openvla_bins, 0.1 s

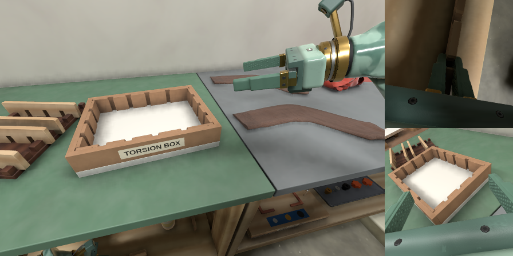R 108 -110 336, -89 1 46, 38 -55 74, 110. L -310 515 626, 62 49 61, 27 60 -76, 10. Base. Head -3 38. Camera 819, 0 -79 -62

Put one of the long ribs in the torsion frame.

128 128 128 128 128 128 255 128 123 124 128 128 128 0 128 128 128 128 128
